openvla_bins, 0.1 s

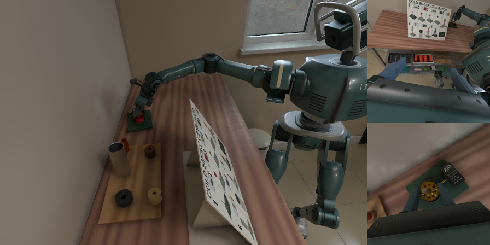R -235 -56 1069, -48 63 62, 24 -58 78, 45. L 696 23 467, -80 34 49, 21 -61 77, 110. Base. Camera 644, -5 -81 -58

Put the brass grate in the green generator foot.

128 131 130 128 128 128 81 128 128 128 128 128 128 255 128 128 128
